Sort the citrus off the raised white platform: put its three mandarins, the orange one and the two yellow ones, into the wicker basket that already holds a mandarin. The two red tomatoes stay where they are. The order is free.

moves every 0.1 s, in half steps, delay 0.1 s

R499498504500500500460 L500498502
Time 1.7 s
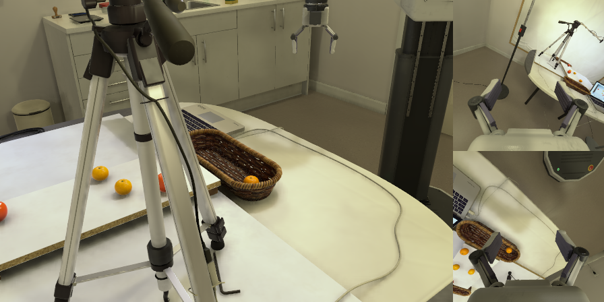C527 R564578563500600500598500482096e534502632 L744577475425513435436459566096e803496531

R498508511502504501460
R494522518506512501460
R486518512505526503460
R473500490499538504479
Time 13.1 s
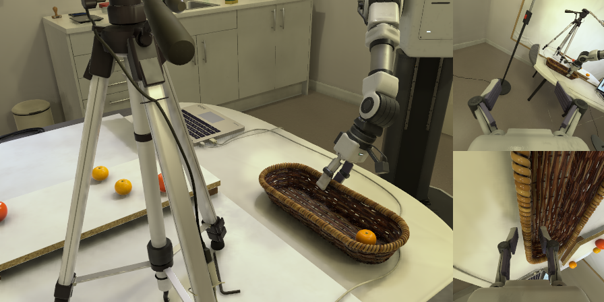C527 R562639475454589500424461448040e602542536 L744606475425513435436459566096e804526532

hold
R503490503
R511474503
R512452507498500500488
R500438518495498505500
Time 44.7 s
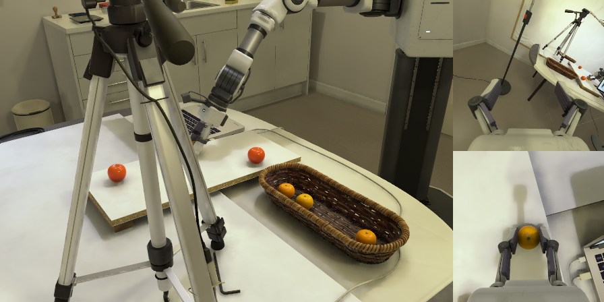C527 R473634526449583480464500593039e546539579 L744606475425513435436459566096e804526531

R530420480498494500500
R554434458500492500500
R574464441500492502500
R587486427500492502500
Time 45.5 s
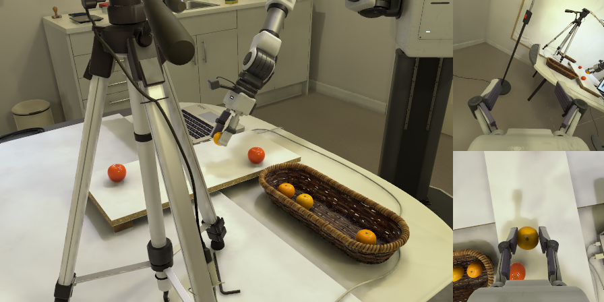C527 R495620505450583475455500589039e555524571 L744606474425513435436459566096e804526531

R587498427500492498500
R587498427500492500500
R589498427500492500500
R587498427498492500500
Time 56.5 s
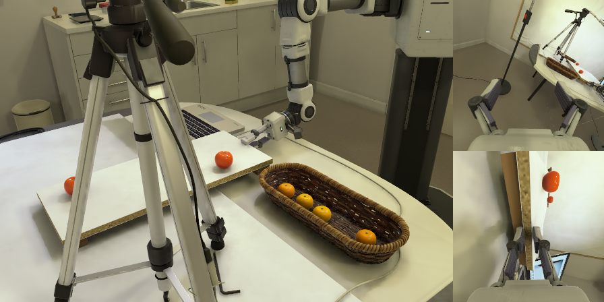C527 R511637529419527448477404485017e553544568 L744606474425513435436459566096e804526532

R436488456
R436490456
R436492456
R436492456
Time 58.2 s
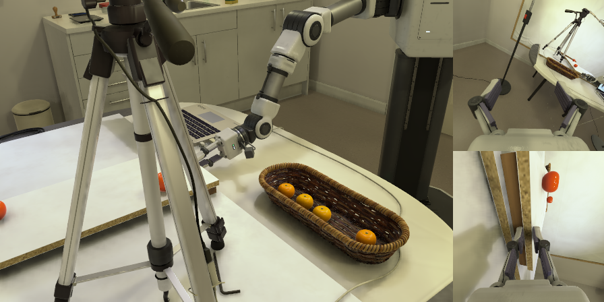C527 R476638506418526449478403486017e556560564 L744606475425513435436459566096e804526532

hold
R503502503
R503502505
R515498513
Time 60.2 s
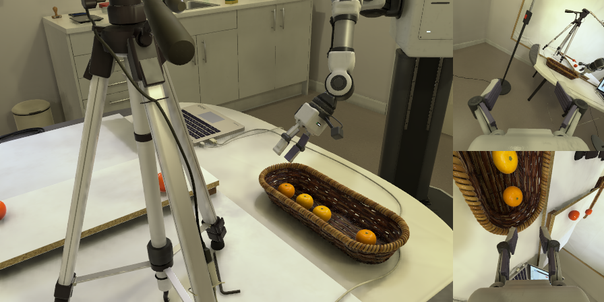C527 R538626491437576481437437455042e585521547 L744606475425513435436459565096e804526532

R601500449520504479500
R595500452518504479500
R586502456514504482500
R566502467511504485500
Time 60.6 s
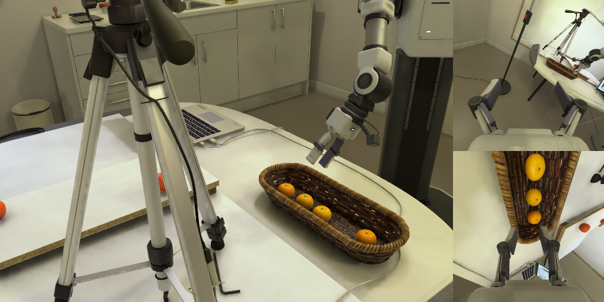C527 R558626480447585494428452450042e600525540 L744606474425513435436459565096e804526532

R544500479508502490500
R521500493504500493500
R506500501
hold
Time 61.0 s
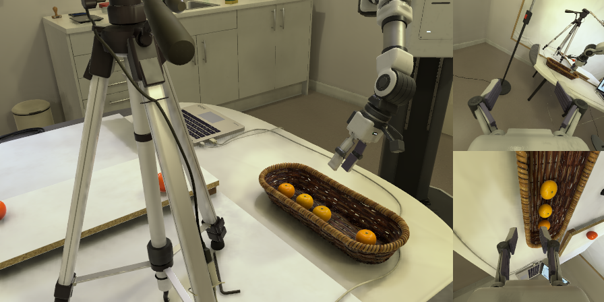C527 R568626475454589500424461449042e606529537 L744606474425513435436459565096e804526532

R499498502
hold
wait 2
R497498503
hold
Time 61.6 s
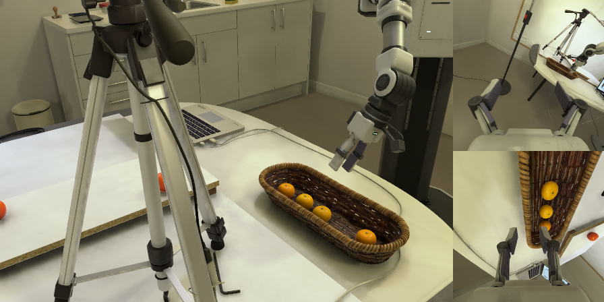C527 R569626475454589500424461449042e606529537 L744606475425513435436459566096e804526532

hold
hold
R491516504
R483536506
R475552506502500500500
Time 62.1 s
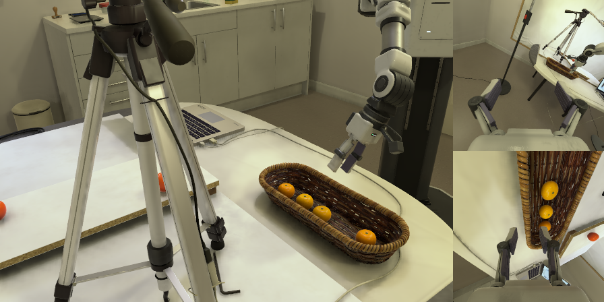C527 R567628475454589500424461449042e606530537 L744606475425513435436459566096e804526532

R470554505
R474548504
R481538505
R489520505
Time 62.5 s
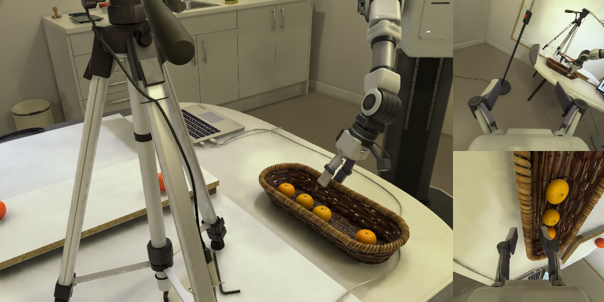C527 R562638475455589501423462448042e602540536 L744606474425513435436459566096e804526532

hold
hold
R499498502500500500467
hold
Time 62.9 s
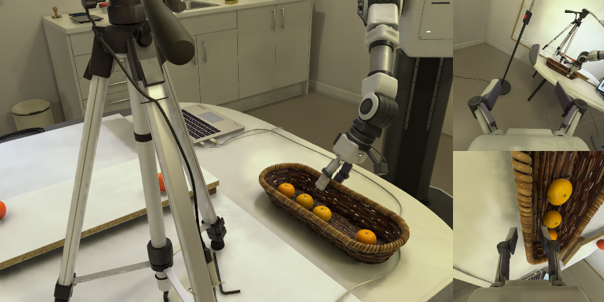C527 R561640476455589501423462448042e602543536 L744606475425513435436459566096e804526532

hold
hold
hold
hold
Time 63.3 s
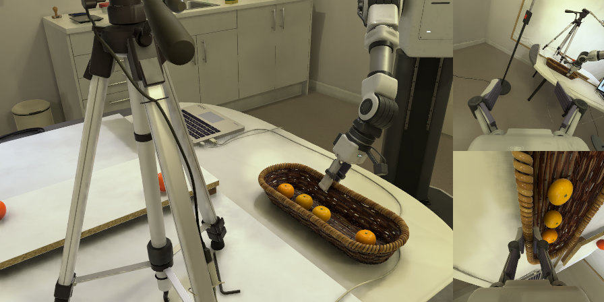C527 R561640475455589501423462448013e602543536 L744606475425513435436459566096e804526532

R501498504498500500495
hold
R499498504500500500500
hold
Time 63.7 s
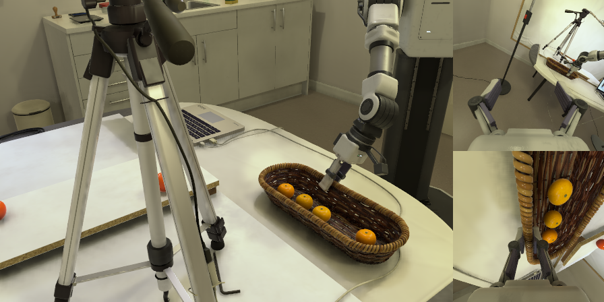C527 R561640475454589501424461448013e602543536 L744606475425513435436459566096e804526532

hold
hold
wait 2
R491498513
R480498526
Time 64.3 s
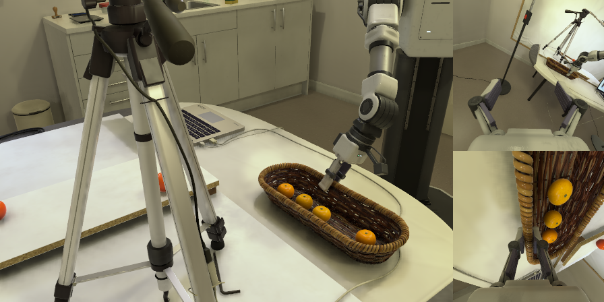C527 R561640476454589501424461448013e602543536 L744606475425513435436459566096e804526532

R463498542
R451498553
R440498566
R434498574
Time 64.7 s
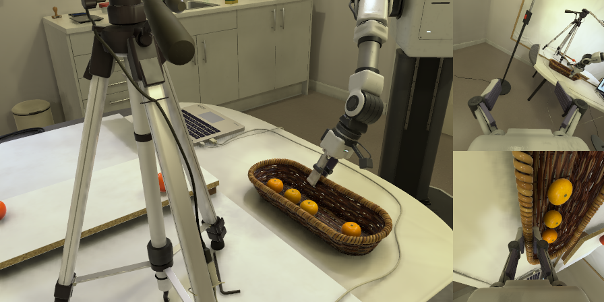C527 R554640484454589500424461448013e596538538 L744606475425512435436459566096e804526532

R431496579
R429496579
R427496580
R429498579
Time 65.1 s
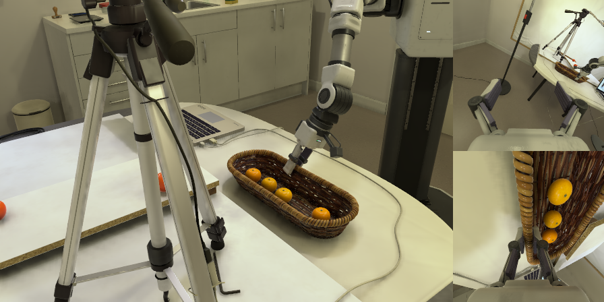C527 R541640497455589500424461448013e584531545 L744606475425513435436459566096e804526532

R429498579
R429498579
R429496579
R429496581
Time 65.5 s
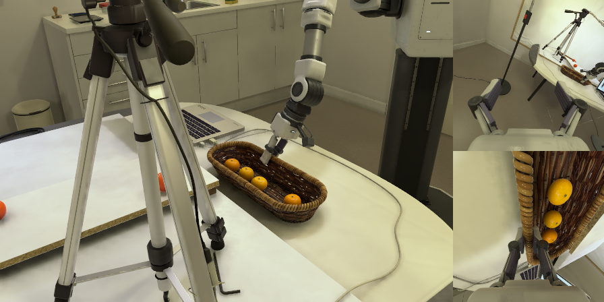C527 R525640514455589500424461448013e569527555 L744606475425513435436459566096e804526532

R431498579
R434498574
R442496566
R452496555
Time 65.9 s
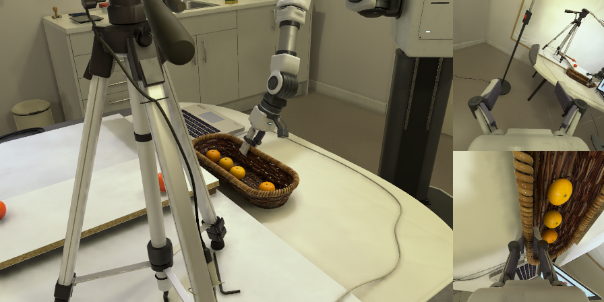C527 R511640529455589500424461448013e555527569 L744606475425513435436459566096e804526532

R465496542500502502500
R478498528
R489496515
hold
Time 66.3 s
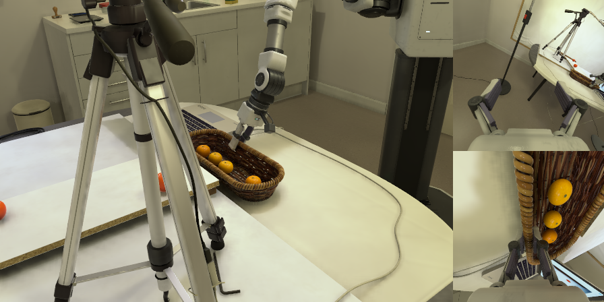C527 R504640537455589501423461449013e549527578 L744606475425513435436459566096e804526531

R501496504
hold
hold
R502496501500500500529
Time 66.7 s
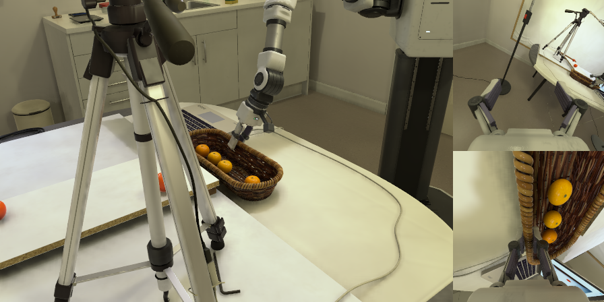C527 R504640537455589501423461449013e548527579 L744606475425513435436459566096e804526531

hold
hold
hold
hold
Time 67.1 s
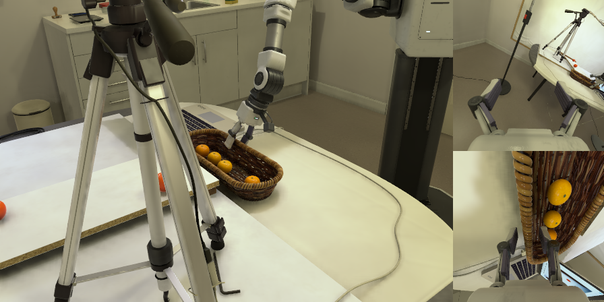C527 R504640537455589501423461449042e548527579 L744606475425513435436459566096e804526531

hold
R505492503
R511478503
R521458503
R531440501
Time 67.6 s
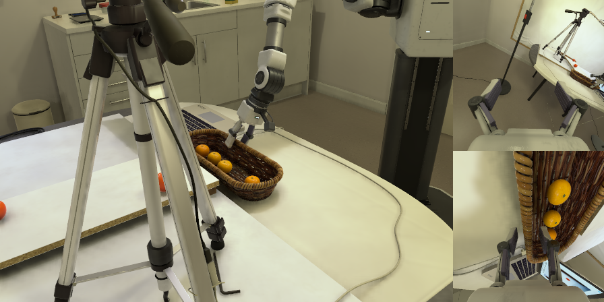C527 R505638537455589501423461448042e548526580 L744606475425513435436459566096e804526531

R541428498500502500540
R549420496502502500540
R550420496502500500540
R548426494500500500529
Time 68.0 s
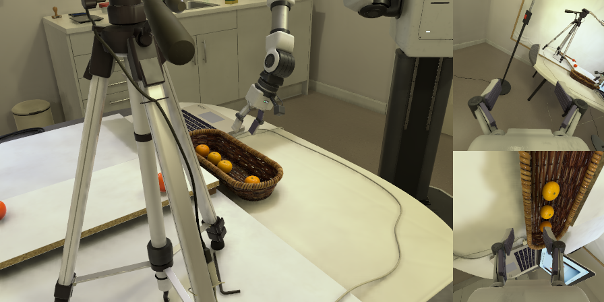C527 R512625536454589501423461449067e548516586 L744606475425513435436459566096e804526531

R540440496
R530458497
R518476500
R508488500
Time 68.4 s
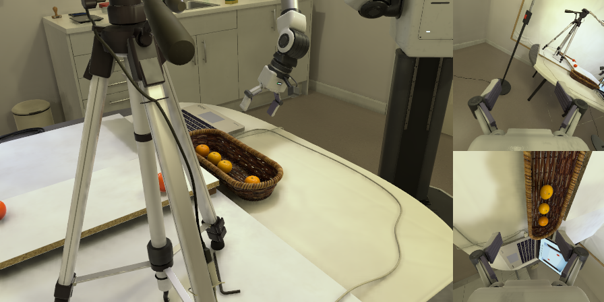C527 R521613535454589500423461449096e551507589 L744606475425513435436459566096e804526531

hold
hold
hold
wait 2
R502500501
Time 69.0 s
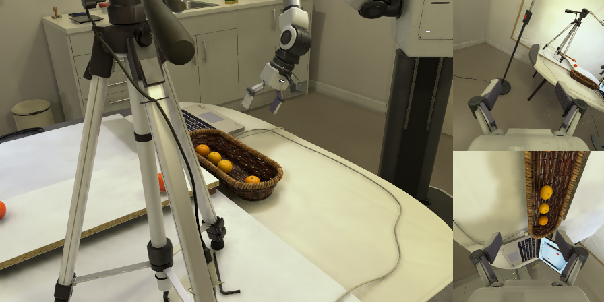C527 R521611535454589501423461449096e551506589 L744606475425513435436459566096e804526531

hold
R502498501
hold
hold
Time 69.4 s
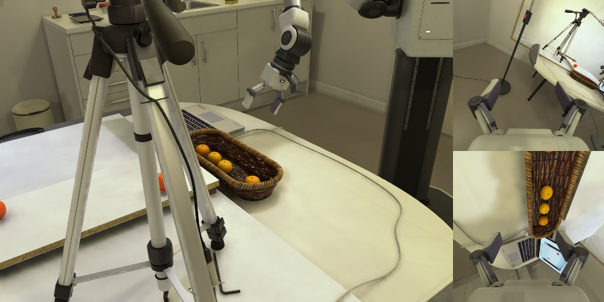C527 R522611535454589501423461449096e552506589 L744606475425513435436459566096e804526531

hold
hold
hold
hold
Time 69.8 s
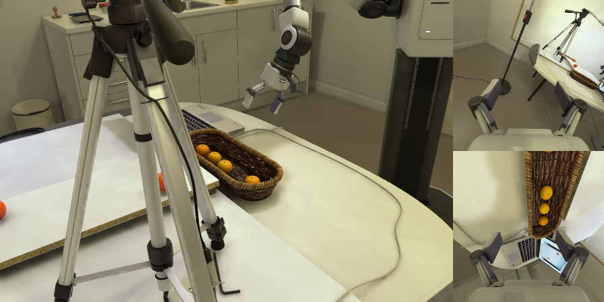C527 R522611535454589501423461449096e552506589 L744606475425513435436459566096e804526531

hold
hold
hold
hold
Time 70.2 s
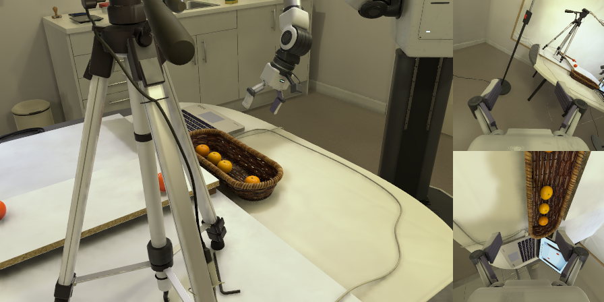C527 R522611535454589501423461449096e552506589 L744606475425513435436459566096e804526531

done
